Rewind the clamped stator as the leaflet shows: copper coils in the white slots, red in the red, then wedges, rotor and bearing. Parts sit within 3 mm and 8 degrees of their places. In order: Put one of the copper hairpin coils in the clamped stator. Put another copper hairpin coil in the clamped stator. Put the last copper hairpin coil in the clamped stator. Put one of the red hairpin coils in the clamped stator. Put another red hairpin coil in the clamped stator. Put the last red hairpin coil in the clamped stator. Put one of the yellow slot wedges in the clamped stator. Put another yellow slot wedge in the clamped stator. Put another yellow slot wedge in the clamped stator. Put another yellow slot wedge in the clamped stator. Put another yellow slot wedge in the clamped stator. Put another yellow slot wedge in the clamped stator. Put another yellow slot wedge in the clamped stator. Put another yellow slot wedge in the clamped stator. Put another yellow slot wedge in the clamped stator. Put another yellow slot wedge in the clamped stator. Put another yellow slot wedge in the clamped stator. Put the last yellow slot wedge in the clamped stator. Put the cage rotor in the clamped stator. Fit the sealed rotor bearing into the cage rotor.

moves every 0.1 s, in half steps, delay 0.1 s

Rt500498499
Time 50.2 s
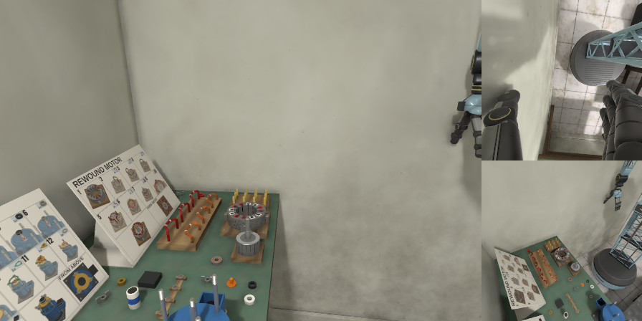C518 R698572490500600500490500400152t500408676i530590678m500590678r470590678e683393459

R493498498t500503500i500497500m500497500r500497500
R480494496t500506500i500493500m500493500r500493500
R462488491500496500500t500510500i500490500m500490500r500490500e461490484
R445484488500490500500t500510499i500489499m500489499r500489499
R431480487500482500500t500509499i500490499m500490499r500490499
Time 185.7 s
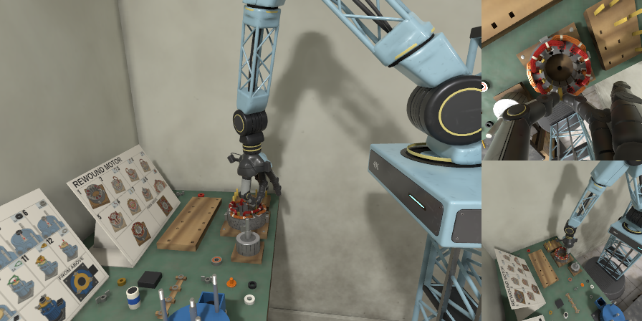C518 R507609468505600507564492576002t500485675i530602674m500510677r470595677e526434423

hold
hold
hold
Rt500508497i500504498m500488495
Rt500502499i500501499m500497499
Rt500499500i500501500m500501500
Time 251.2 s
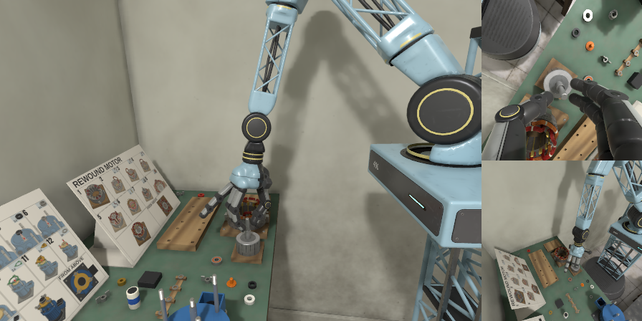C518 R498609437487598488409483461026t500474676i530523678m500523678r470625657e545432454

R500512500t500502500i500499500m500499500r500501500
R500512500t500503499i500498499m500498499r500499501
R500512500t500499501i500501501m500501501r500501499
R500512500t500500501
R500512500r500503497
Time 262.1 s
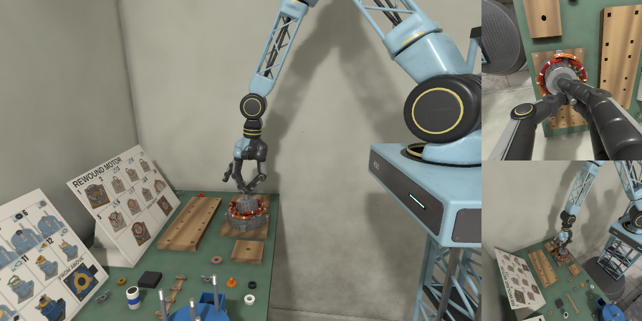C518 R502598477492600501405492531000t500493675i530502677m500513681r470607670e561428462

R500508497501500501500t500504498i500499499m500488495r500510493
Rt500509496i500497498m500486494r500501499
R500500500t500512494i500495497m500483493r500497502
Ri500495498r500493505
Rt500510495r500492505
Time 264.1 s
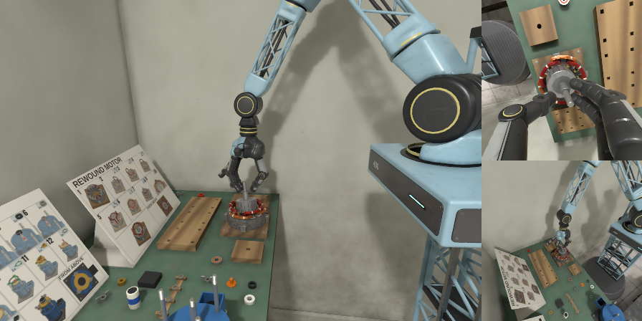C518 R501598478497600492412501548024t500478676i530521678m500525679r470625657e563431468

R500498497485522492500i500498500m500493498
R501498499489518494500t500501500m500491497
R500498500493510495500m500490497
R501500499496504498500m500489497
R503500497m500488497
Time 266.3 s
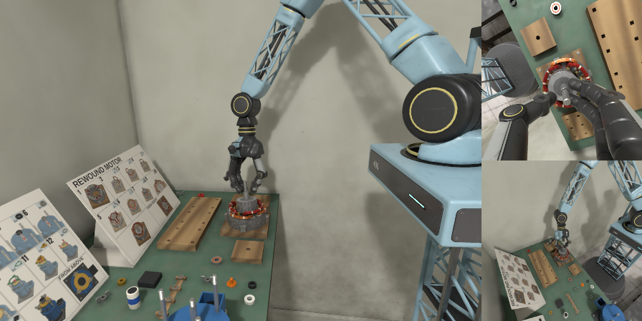C518 R501599477500599483420510559014t500479676i530519678m500517677r470625657e564434472

R503512497501500501500m500496499
R503514494503500503500m500496499
R505516490504500504500m500497500
R500500500500500500500
Rm500497501
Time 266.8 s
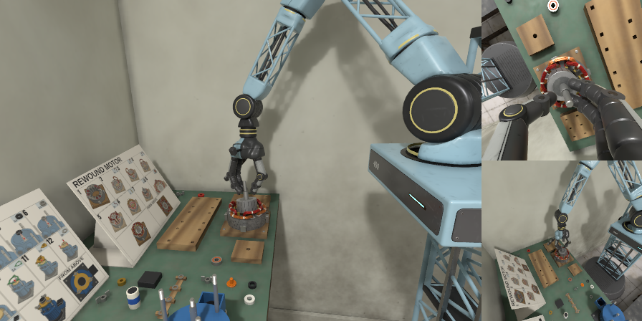C518 R501600478497599485420506560015t500479676i530519678m500518676r470625657e563434472

hold
hold
R500500494
hold
Rm500495499
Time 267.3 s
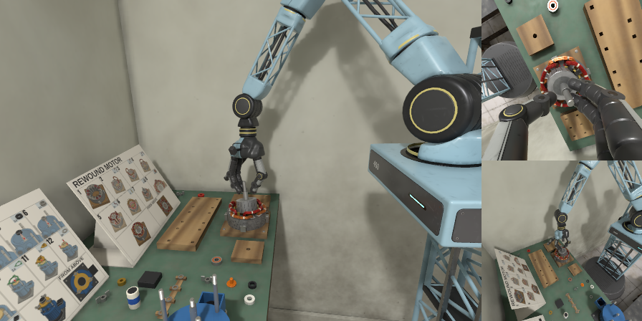C518 R501600478498599484420508560017t500479676i530519678m500519678r470625657e564434472

R500500494503498500500
R502500493506498500500
R502500490511498503500
R503500489517500504500
R503500486522500504500m500494498
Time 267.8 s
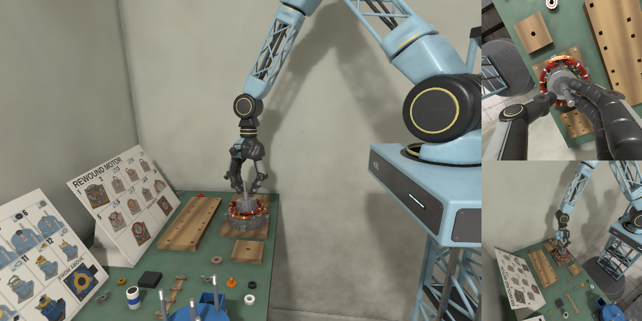C518 R502599478496600492420502560017t500479676i530519678m500519679r470625657e561431466

R502500485524498505500
R502498485524498505500e461474425
R503500486522498504500e461480427
R502500487520498504500e459486429
R503500489514498503500e462490435
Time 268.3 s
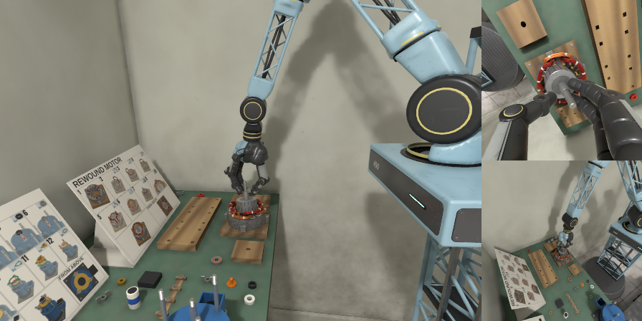C518 R502599476492599510420488559017t500479676i530519678m500520678r470625657e553426452

R502500490510498502500m500493498e470494449
R500500494e481498471
Re491500487
hold
hold
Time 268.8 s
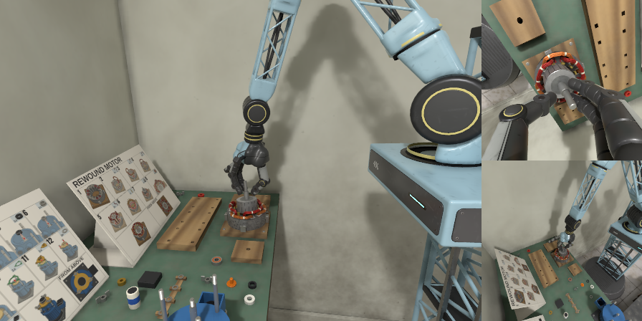C518 R502599475491598515420484558017t500479676i530519678m500519678r470625657e547425442

R502502496
R502504496499500499500m500493497
R502506496496500498500
R502506496490500498500
R503504497485500498500m500493498
R501504499482498498500
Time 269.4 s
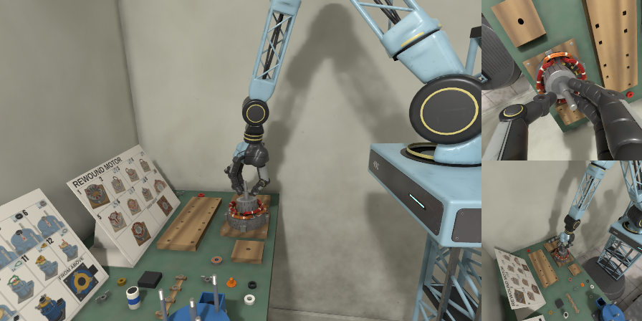C518 R502600475492599513420486559017t500479676i530519678m500519678r470625657e549425446

R500502500479498498500e548520579
R500502500476500498500
R501504499472500496500m500492498e543528577
R501504501469500496500
R501504501466500496500m500491498
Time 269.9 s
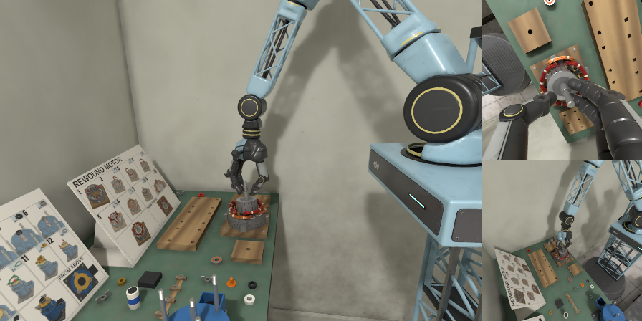C518 R502599476494599492420501560017t500479676i530519678m500519678r470625657e563432469

R503504503463500496500
R501506501470500497500m500492499
R501510499480500499500
R503512494m500492499
R505514493499500499500
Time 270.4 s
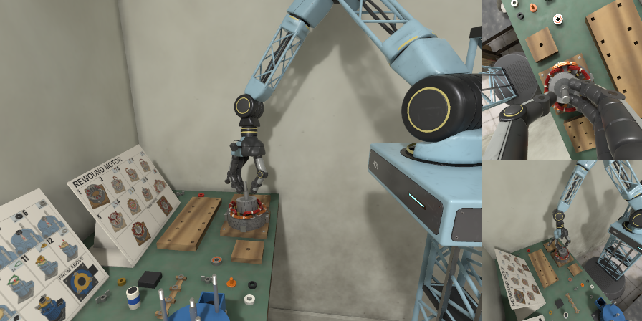C518 R502599477496595470421515559015t500479676i530519678m500517677r470625657e571440483

R502512493504500499500
R503510492510498499500m500495499
R502508493510498502500
Rm500496499
Rm500497499
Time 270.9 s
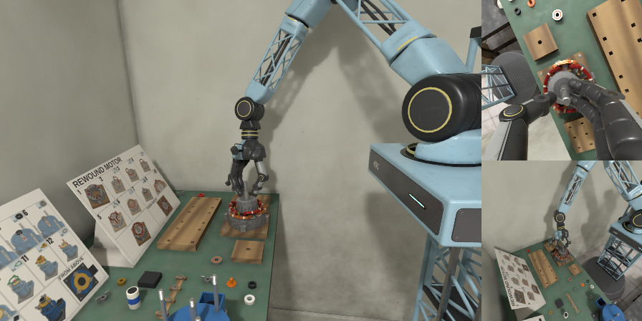C518 R502602477496597475421512560013t500479676i530519678m500515678r470625657e569439481

Rm500498499
hold
R502502493503500500500m500499500
R502502493506500500500m500499500
R500502492511498503500m500499500
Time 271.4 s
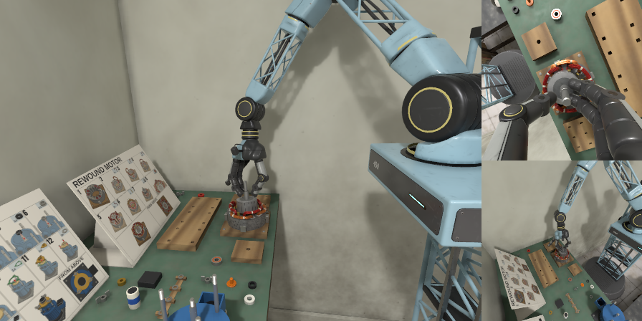C518 R502602477495597475421511560014t500479676i530519678m500516677r470625657e568439480

R500504492515498505500m500499500
R500506492520498507500t500503500i500496500m500500501
R502506490520500507500t500504500i500495500
R500504492517500506500t500504500i500495500m500499500
R500504494513498505500t500504501i500495500
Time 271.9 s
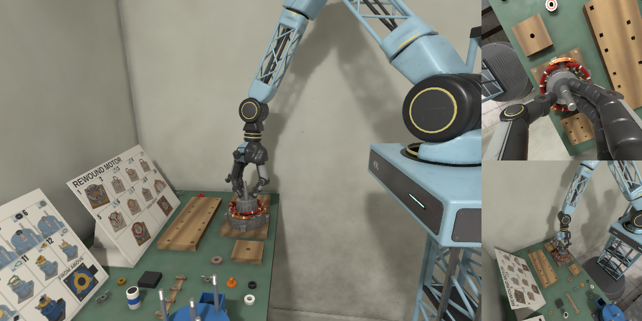C518 R502603476491599489420500561016t500481675i530516678m500520679r470625657e563433471

R499504496508498503500t500503501i500495500
Rt500503501i500495500
Rt500504501i500495500
Rt500504501i500496500
R497502497t500504500
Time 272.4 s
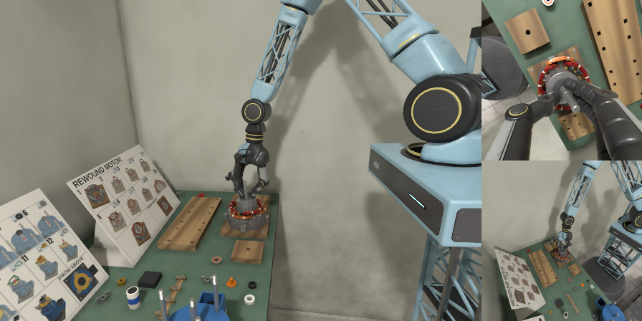C518 R502603476489599494421494560011t500488676i530509678m500522680r470625657e560431467

Rt500504498i500496498m500491497r500499501
Rt500511494i500490495m500484494r500495504
R499500496t500518489i500485492m500478491r500492507
Rm500478491r500492506
Rt500516491i500492496m500477491r500492506
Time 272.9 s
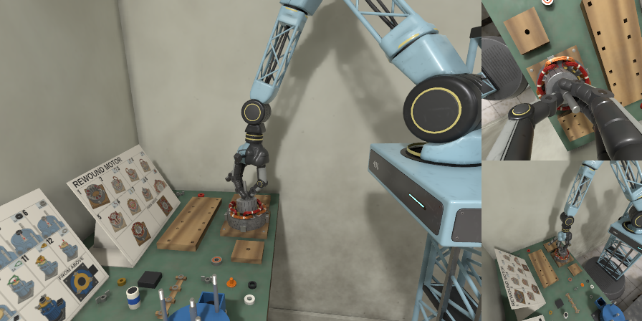C518 R502603476489599495420494560004t500494673i530497673m500520679r470620661e560431467

Rt500514493i500497499m500476491r500492506
Rr500492505
Rt500511495m500477491r500492505
Ri500498499r500492505
Rt500512494m500476490r500492505
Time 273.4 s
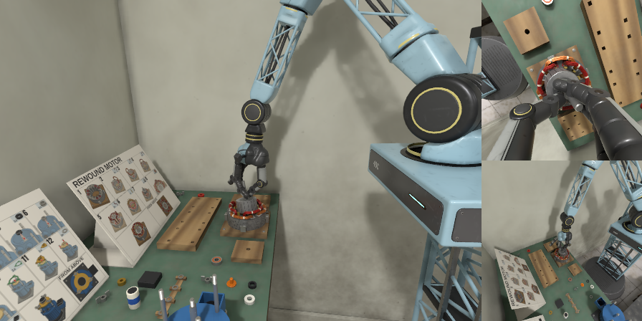C518 R502603477489599495421494560000t500497672i530493671m500519679r470607670e560431466

Rr500492505
hold
hold
R500500500500500500500
hold
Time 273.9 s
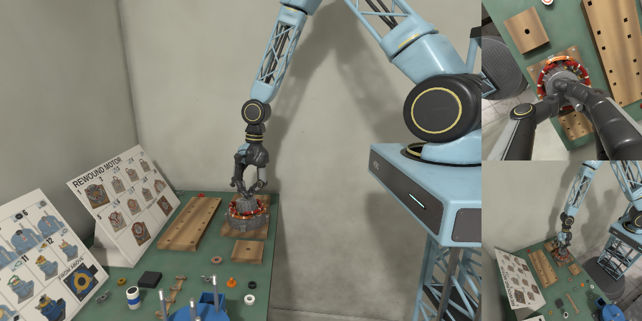C518 R502603477489599495421494561000t500497672i530492671m500519679r470599675e560431467

hold
hold
hold
R500500500500500500500t500511495i500498500m500476490r500501499
hold
hold
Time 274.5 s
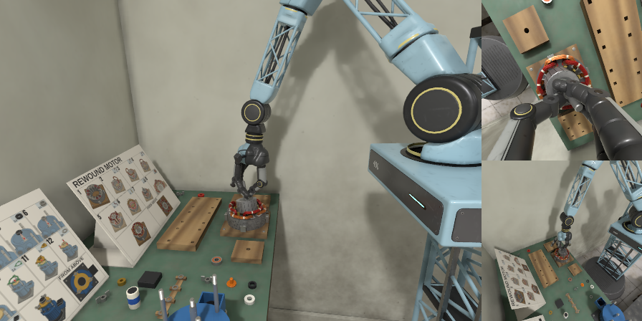C518 R502604477490599495421495561000t500497672i530492671m500518679r470599675e560432467

Ri500497499m500476489r500498501
Rm500476490
R499498493t500505498i500500501m500488496r500499500
R496496490500498500500t500499500i500502501m500501500r500501499
R495496488i500503501r500502499
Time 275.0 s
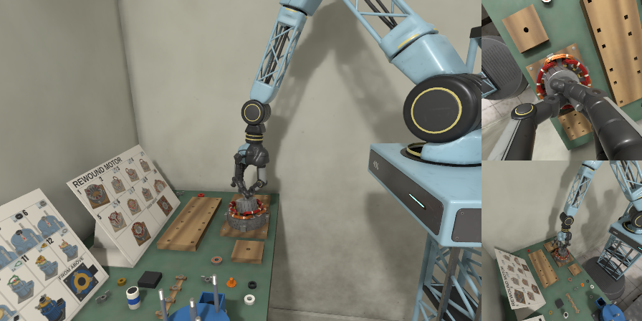C518 R503604477490599495421495561000t500498673i530489670m500518679r470597675e560431466

Rt500498500i500503501m500501500
Rt500498500i500503500
R497500494500498503500t500497500i500503500m500500499
Rt500497500i500504500m500500499
Ri500504501
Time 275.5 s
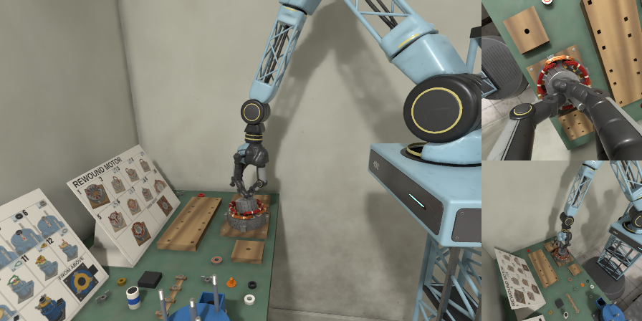C518 R502603477489599495421495561003t500495673i530492670m500522680r470599674e560431466

hold
Rm500497498
hold
Rm500496498
Rm500495498
R497498497m500494498
hold
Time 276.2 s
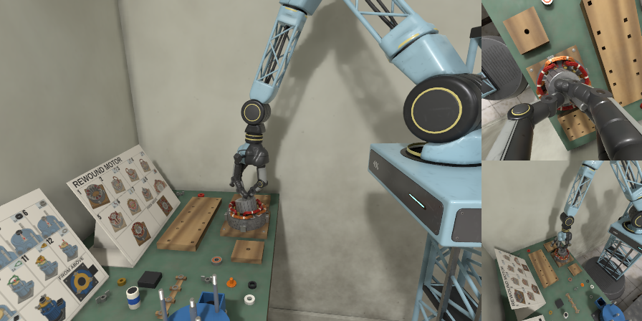C518 R502603477489599495421494561008t500493673i530495671m500524679r470599674e560431466

Rm500493498
hold
Rm500493498
Rm500493498
Rm500493498
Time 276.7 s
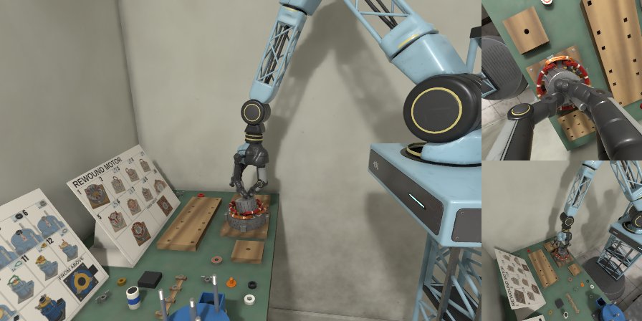C518 R502604477489599495421494561007t500493673i530495671m500523679r470599674e560432466

Rm500493498
Rm500492498
hold
hold
hold
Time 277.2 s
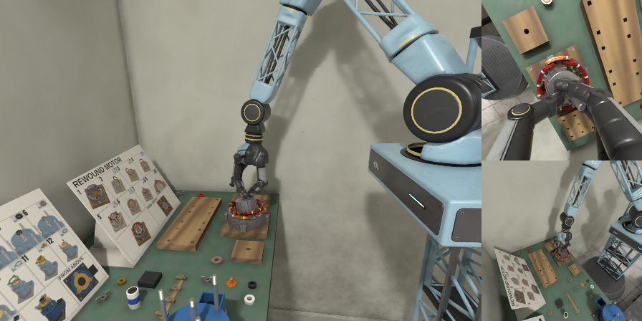C518 R502603477489599495421494561005t500493673i530494671m500522679r470599674e560431466

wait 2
R497498494499504499500t500498500i500504502m500495498
R496498493499512499500t500490502i500519506m500498498r500512493
R496498493497518500500t500488502i500524507m500499497r500516490
R496498493497524500500t500489502i500529507r500516490
R496498493496526498500t500490503i500521505m500497497r500514489
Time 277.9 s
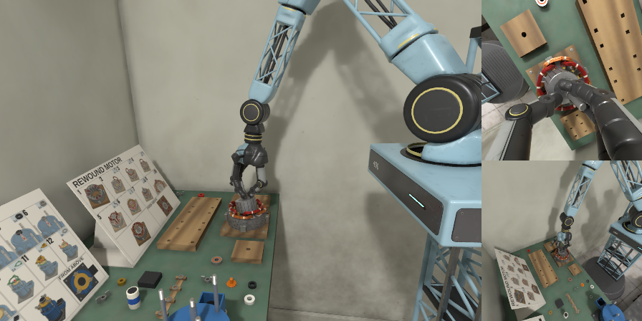C518 R502603476490599495426496567013t500488673i530507675m500524679r470608670e559431465

R496498493496522498500t500495501i500506501m500495497r500510492
R500498494497514497500t500499501i500496500m500496499r500507494
R503498494497508497500t500504499i500489498m500493499r500499500
Rt500509497i500487496m500489497r500493506
R504498496499500499500t500511496i500489496m500486496
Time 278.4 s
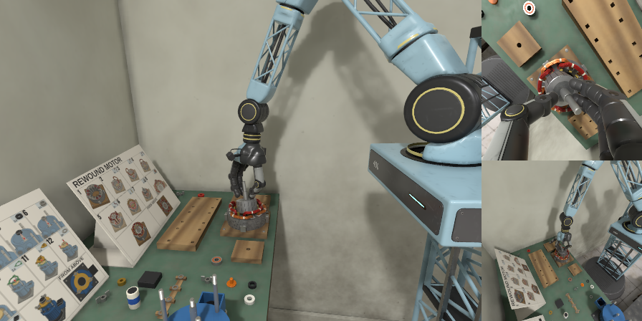C518 R501603475491599493438500579021t500483674i530517678m500528679r470621660e557431464

R504500496499498499500t500507498i500494498m500488497r500492506
R504500496497498497500t500491503i500507502m500490499r500507494
Rt500488504i500509503m500488499
Rt500488504m500486499
Rt500494502m500484498
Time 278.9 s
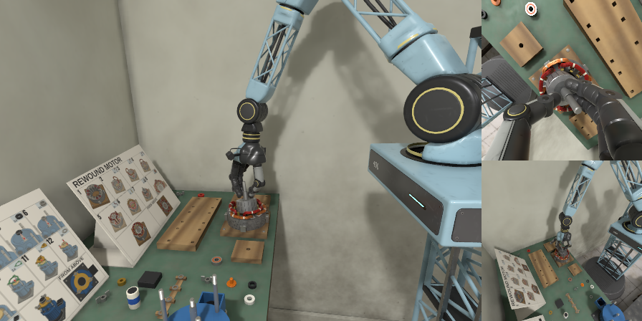C518 R501603475492599492438502578022t500483675i530517677m500528680r470623659e558431465

Rt500498501m500483497
Rm500482495
Rt500499500m500481494
Rm500481494
Rm500481493
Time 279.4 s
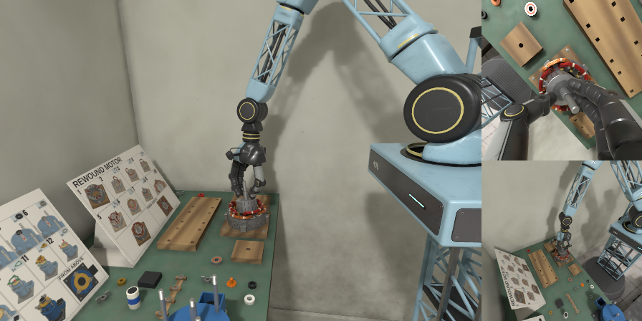C518 R501603476492599492438502578020t500479676i530518678m500523680r470624657e558431465

hold
Rm500483493
hold
hold
Rm500487495
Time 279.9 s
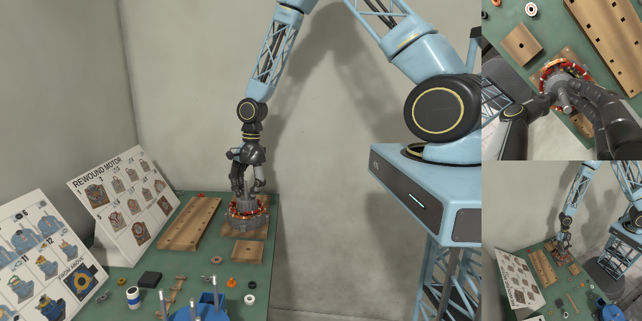C518 R501603475492599492438502578015t500479676i530518678m500517678r470624657e558431465

hold
Rm500489495
R506502497500496500500m500489496
R506502497500490500500m500490496
R507504499499482501500m500491497
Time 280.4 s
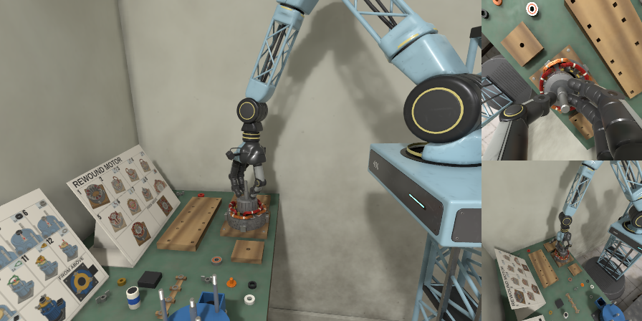C518 R502603475493599491436502576013t500479676i530518678m500515677r470624657e558431465

R507504499499472501500m500492497
R508502500499466501500t500500501
R507502502500462503500m500493498
R506502503498462504500
R506504503497464503500m500494498
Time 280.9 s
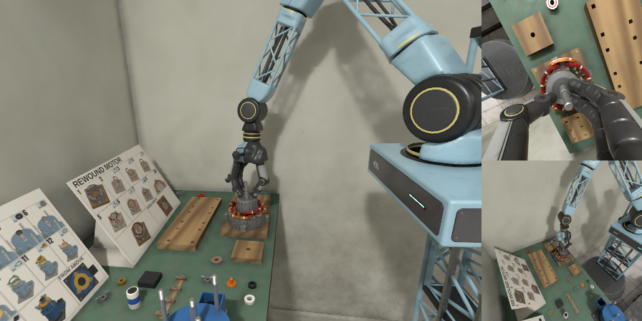C518 R503603476493599488416501554013t500480676i530518678m500516677r470624657e563434471

R504504502499472501500m500494498
R504502499501480501500
R504502496501488501500m500495498
Rt500499500
Rm500496498
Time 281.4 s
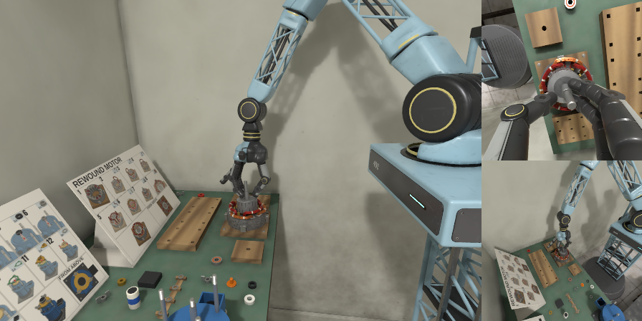C518 R503603477494599487409500541013t500480676i530519678m500516677r470624657e565435474

R503502497i500499500m500496499
Rt500498500
R503502497499502499500m500497499
R502500496499506496500i500498500
R500500494497512494500m500497499
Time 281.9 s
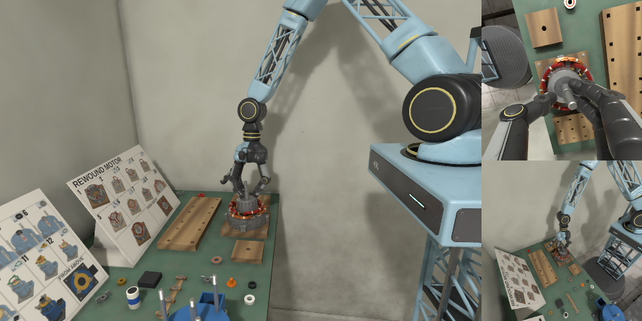C518 R503603477495599486410501543015t500479676i530520678m500517678r470624657e564435474

R499500493498516491500m500497499
R499500496498516491500t500501500
R499498496498514491500
Ri500499500m500498500
hold
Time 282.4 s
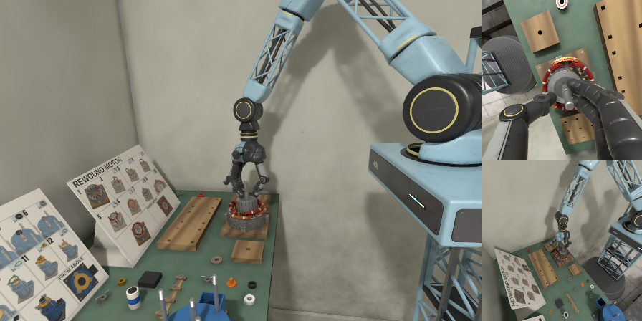C518 R503602477500599484416508554015t500479676i530518678m500517678r470624657e561435472

R500500497500500500500i500501500
Rt500502500i500497500m500499500
Rt500505500i500494500m500500499
Rm500501500
Rt500505500i500500499
Rt500505500i500501499
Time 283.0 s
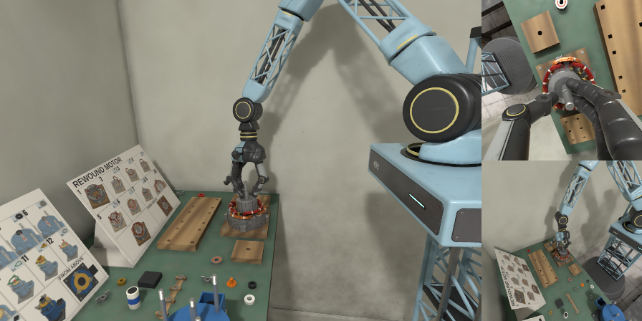C518 R503602477500599484416508554012t500483676i530515679m500519678r470624657e561435472

Rt500505500
Rt500505500
Rt500505500
Rt500502499i500497499m500497499r500499501
Rt500502498i500496499m500496499r500495504
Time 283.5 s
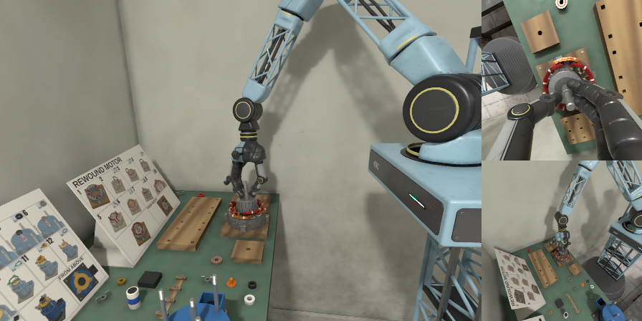C518 R503603477500599484416508554007t500490676i530517678m500520678r470625657e561435472

Rr500492507
Rm500496499r500492507
Rr500492506
Rr500494505
Rr500495503
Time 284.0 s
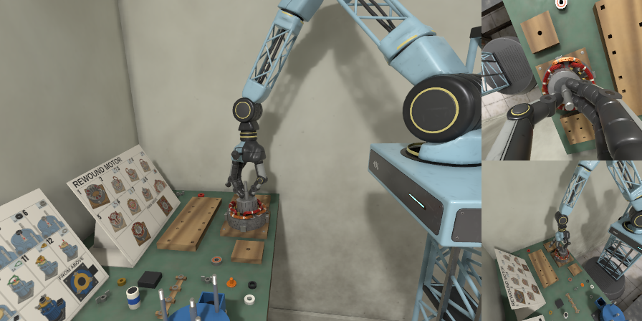C518 R503603477500599484416508554004t500491674i530515678m500518678r470614666e561435472

Rr500495504
hold
Rr500495503
Rr500499500
hold
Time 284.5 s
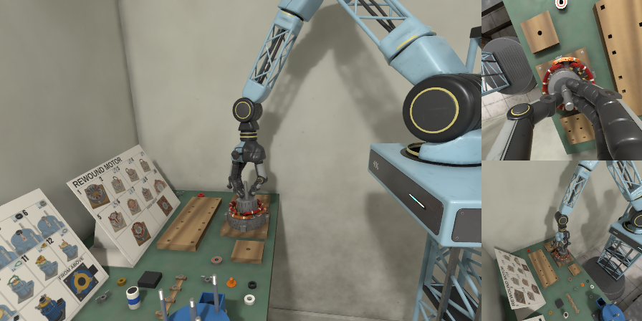C518 R503603477500599484416508554004t500491674i530515678m500518678r470607671e561435472

Rr500498501
Rr500495503
hold
R502500496
R502502496503500503500r500498501
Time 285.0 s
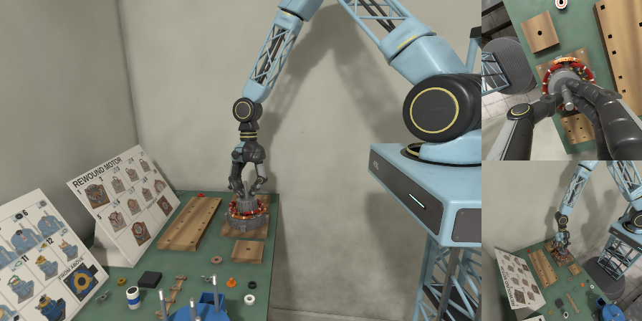C518 R503603477500599484416508554004t500491674i530515678m500518678r470604672e561435472

R502502496505502509500
R503502494508504512500r500498501
R503504494509504513500
R502504493508504512500i500498499
R503502494505502509500r500499500
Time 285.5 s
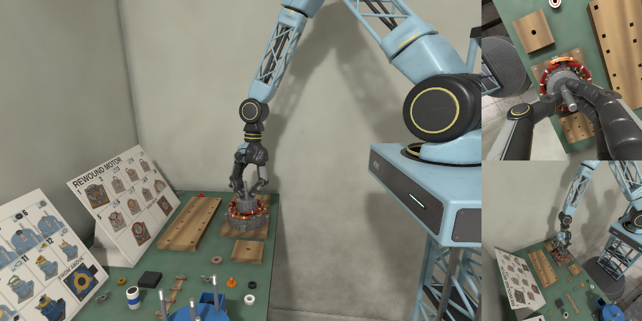C518 R503603476490599491418497557004t500491674i530514677m500518678r470601673e562432469

hold
Rr500499500
R502502496500500500500
hold
Rt500503498i500496498m500494498r500502499
Rt500510495i500491496m500489496r500503498
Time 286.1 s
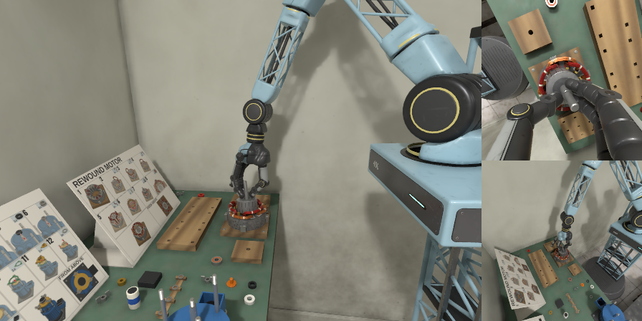C518 R503603476488599492419495558004t500491674i530514677m500518678r470600674e562432469

R500502494t500517491i500485493m500483493r500501500
Ri500486494r500497502
Rt500514493i500488495m500483493r500495503
Ri500493498m500482493r500495502
Rm500481493r500496502
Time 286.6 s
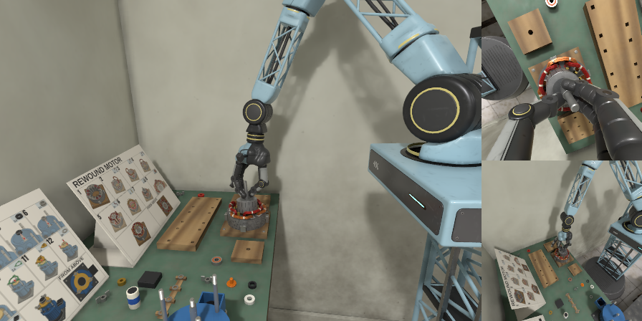C518 R503604476488599492419495558000t500495672i530507674m500517677r470599675e562432469

Rr500497501
Rt500514493
hold
R500498494
R500496494
R502494496i500493497m500480492
R500492497
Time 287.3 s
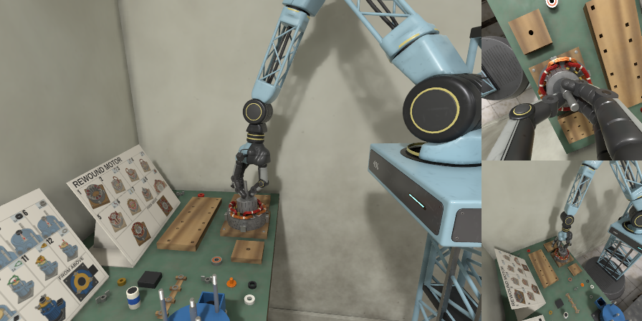C518 R503603476488599492419495558000t500495673i530507675m500517677r470595676e562432468

R499492499501500501500
R499492501
R497490503504500502500
R498492504507500505500
R499492501510500505500t500515492i500493497m500480492
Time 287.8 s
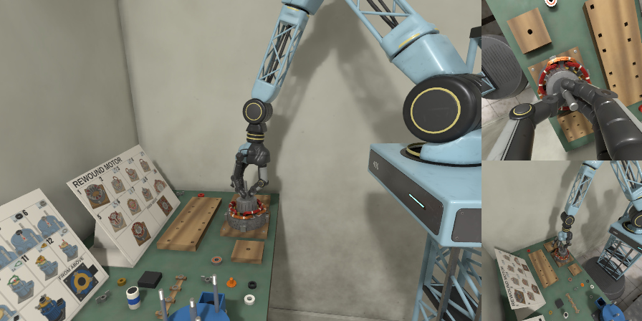C518 R503603476487599495419492558000t500495673i530506675m500517677r470595676e561431466

R500492500510500505500
R500492500510500505500
R503494500510500505500
R503496497510498505500
R502496496508500503500
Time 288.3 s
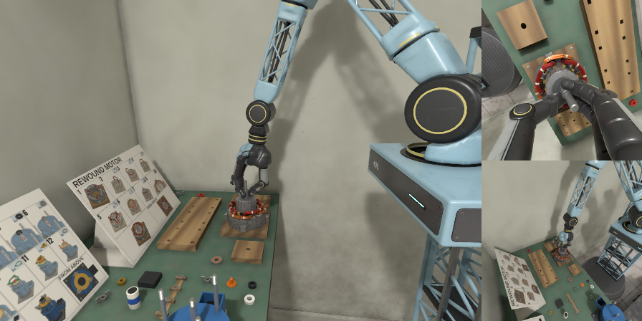C518 R503603477484599504419484556000t500495673i530506675m500516678r470595676e555428458

R502496496506500503500t500516492m500480491
hold
R501498499501500501500
hold
hold
